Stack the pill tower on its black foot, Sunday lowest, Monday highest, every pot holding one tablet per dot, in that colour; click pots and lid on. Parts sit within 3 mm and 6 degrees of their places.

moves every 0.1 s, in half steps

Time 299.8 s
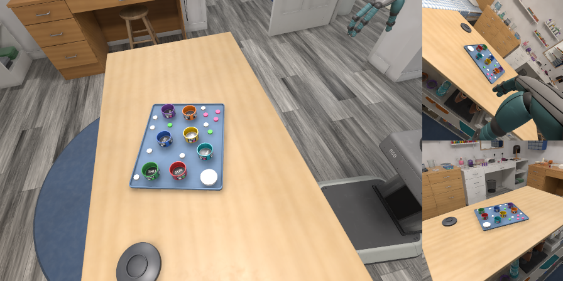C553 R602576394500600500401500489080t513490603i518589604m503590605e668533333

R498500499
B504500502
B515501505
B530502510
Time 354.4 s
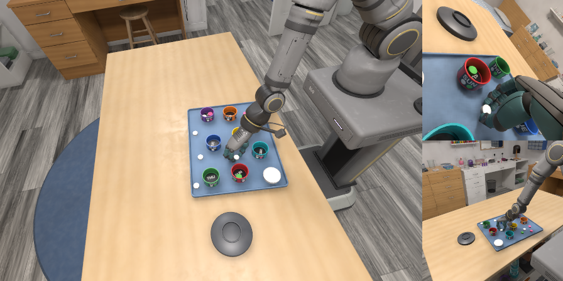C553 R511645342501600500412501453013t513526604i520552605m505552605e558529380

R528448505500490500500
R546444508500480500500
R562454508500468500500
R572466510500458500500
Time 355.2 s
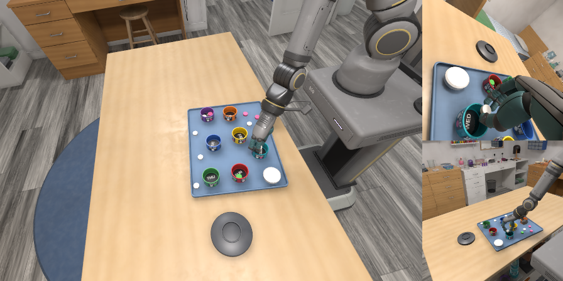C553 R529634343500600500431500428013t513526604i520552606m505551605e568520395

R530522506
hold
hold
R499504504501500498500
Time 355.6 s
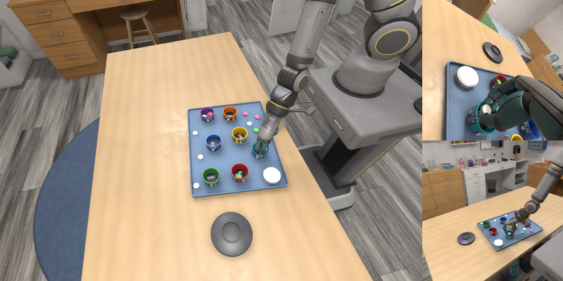C553 R533636344500600500433500425013t513526604i520552606m505551605e567521396

Ri499498499m500499500
hold
hold
R494502500t500501500i500499500m500499500
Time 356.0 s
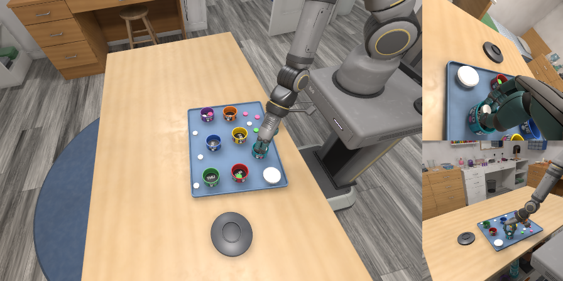C553 R533636344500600500433500425013t513526604i520552605m505551605e567521396

Rt500499500i501501501m500501500
R494504500t500498500i501502500
R495502505t500498500i500502500m500502500
R493496521t500497500i500503500m500503500
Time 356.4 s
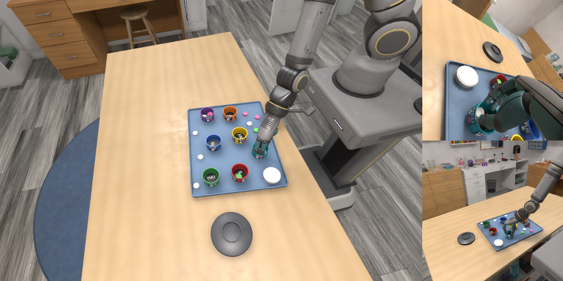C553 R532636344500600500433500425016t513524604i521554605m505553605e567521396

R490490539500502500500t500494500i500507500m500507500
R486490560500510500500t500494500i500508500m500508500
R481494580500520500500t500495500
R479500598500528500500i499502500
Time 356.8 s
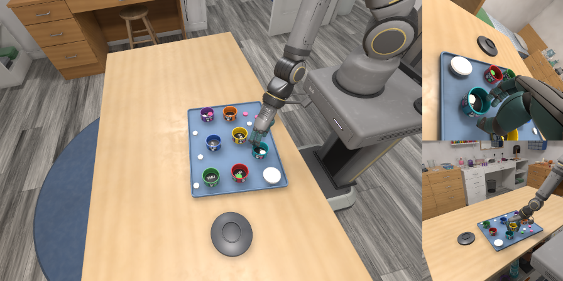C553 R530635353500600500429500430030t513518604i521562606m505561605e570520401

R476504609500534500500
R476506609500534500500
R478508602500532500500
R482508586500522500500
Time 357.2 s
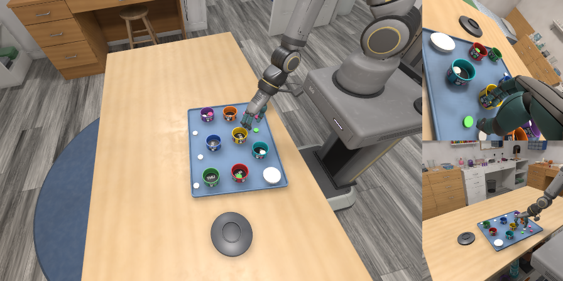C553 R527635369500600500417500444031t513517604i520561606m505561605e574520408

R484508568
R488506546
hold
hold
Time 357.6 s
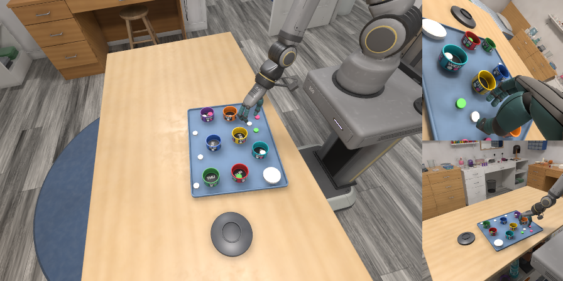C553 R526636376500600500415500447031t513517604i520561606m505561605e575521413

hold
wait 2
R497526503501502498500t500506500i500494500m500495500
R497548503
R497560503501500498500i500494500m500495500
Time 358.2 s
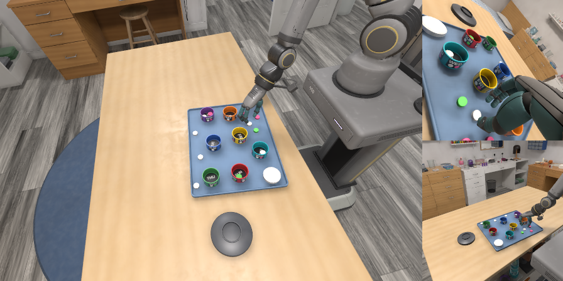C553 R526638376500600500415500447026t513520604i520559606m505559605e573523413

R499554504t500504500i500495500m500495500
R499538504t500504500m500495500
Rt500499500i500499500m500499500
Rt500503499i500497499m500498499
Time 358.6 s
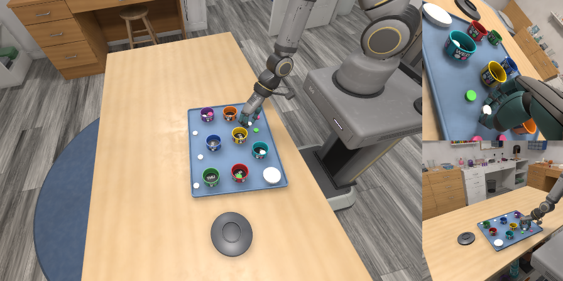C553 R526645377500600500415501447015t513525604i520552605m505553605e567527413

hold
hold
hold
R499504504i500498500
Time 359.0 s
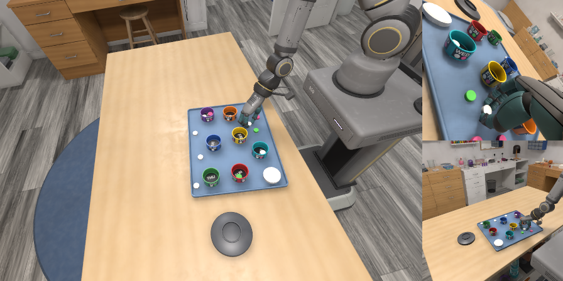C553 R526645377500600500415500447013t513526604i520552605m505552605e567527413

hold
hold
hold
R498482501
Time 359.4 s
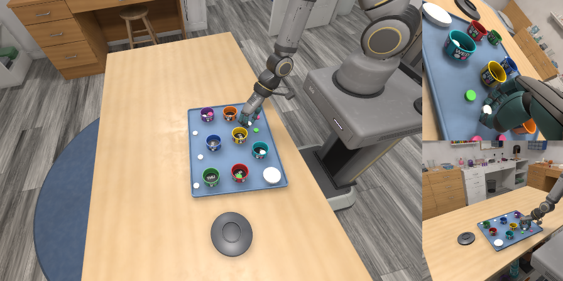C553 R526645377500600501415500447013t513526604i520552605m505552605e567527413

R495460495
R482442473500492500500
R471440445498482499500
R460452425498474499500
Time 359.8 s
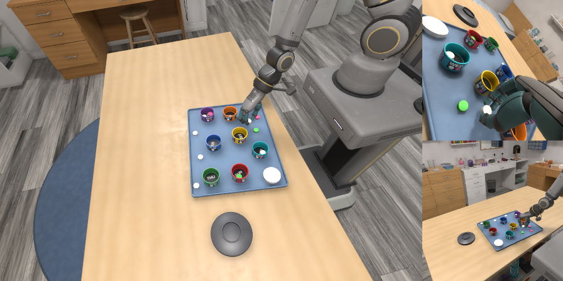C553 R524638373500600501417501444013t513526604i520551605m505552605e572523412

R456468416498470499500
R461494428500476500500
R470514447
R481520470
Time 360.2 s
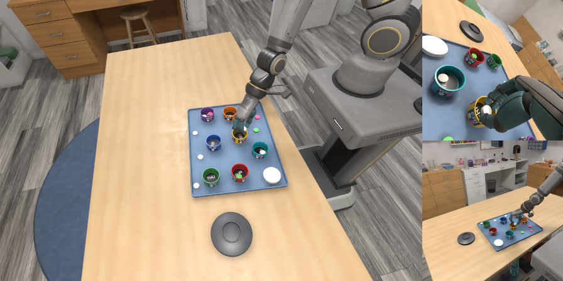C553 R518635361501600500425501434013t513526604i520551605m505552605e568524409

hold
Rt501502500
hold
hold
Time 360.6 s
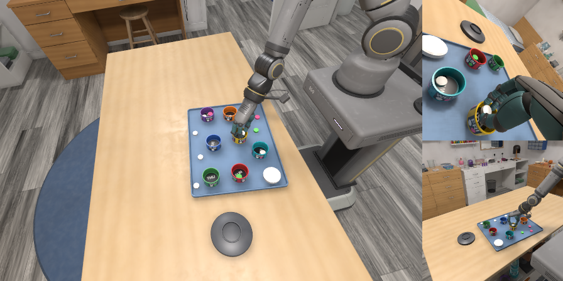C553 R517636359500600500426500433013t513526604i520551605m505552605e566525408

Ri499498499
Rm500499500
R498504501t500501500i500499500
Rt500499500i501501500m500501500
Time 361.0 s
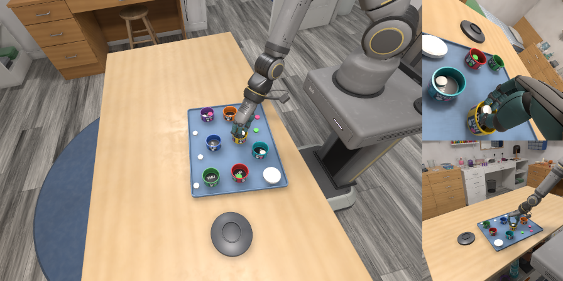C553 R517636359500600500426500433013t513526604i520551605m505552605e566525408

Rt500499500i500502500m500502500
R497502505t500498500i500503500m500503500
R500496525500498500500t500497500i500503500m500503500
R506492547498494499500t500492500i500509500m500508500
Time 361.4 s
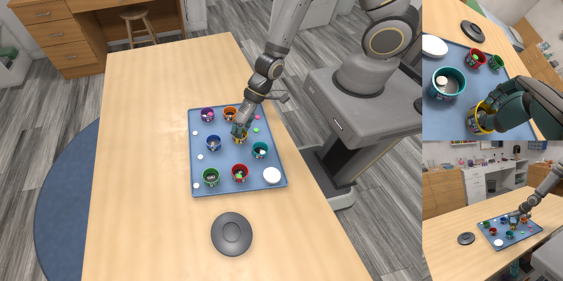C553 R517636360500600500426500433018t513524604i520554605m505555605e566525408

R515494576499480498500t500494500
R520498598499466498500
R518502612500456500500t500498500e605604684
R513500617499454504500e617620661
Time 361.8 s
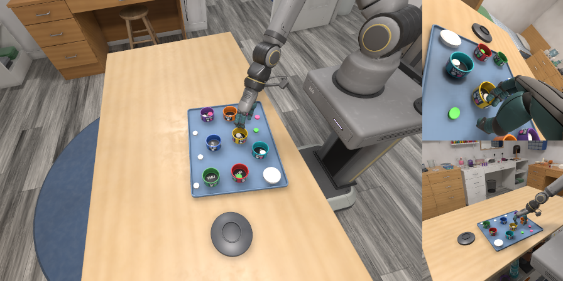C553 R521636373502600500437501423031t513518604i520562605m505562605e576536432

R511500608499464504500
R509502591
R507504562
R502504533500496500500
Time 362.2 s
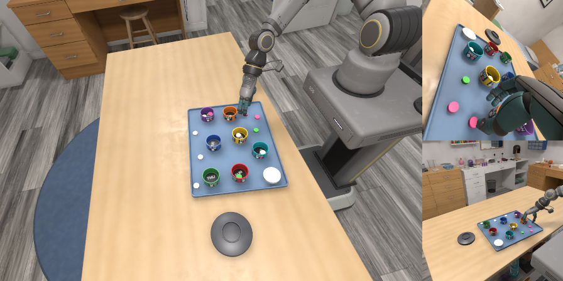C553 R523636387500600500449500414032t513517604i520562605m505562605e589550447

hold
hold
R497504503
hold
R497508503t500503500i500498500m500498500
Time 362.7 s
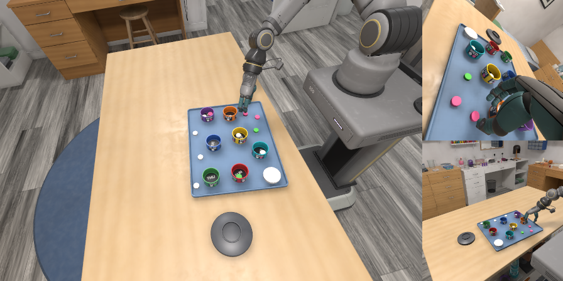C553 R524636389500600500450500413032t513517604i520562605m505562605e591551448

R495528503t500505500i500492500m500493500
R495548503t500505500m500491500
R495558503502500499500t500505500i500495500m500496500
R495554503t500504500i500496500m500496500
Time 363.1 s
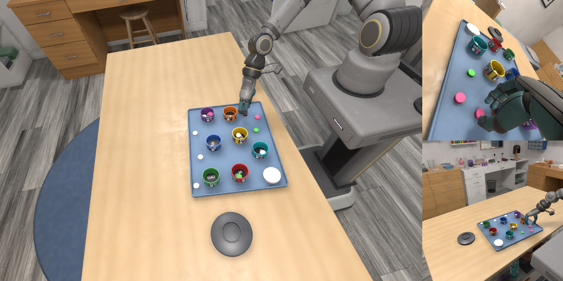C553 R524641389500600500450500413019t513522604i520555605m505554605e588553448

R497538503t500504500
R497522503500500500500t500501500i500499500m500500501
Rt500503500i500498500m500499500
Rt500501500i500499500
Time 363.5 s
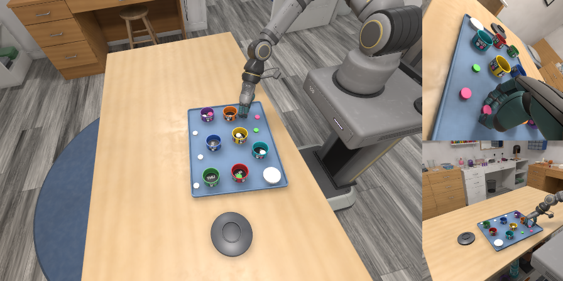C553 R524645389501600501450501413015t513525605i520552605m505553605e586555448

Rt500503499i500498499
Rt500504499m500498499
hold
Ri500499500
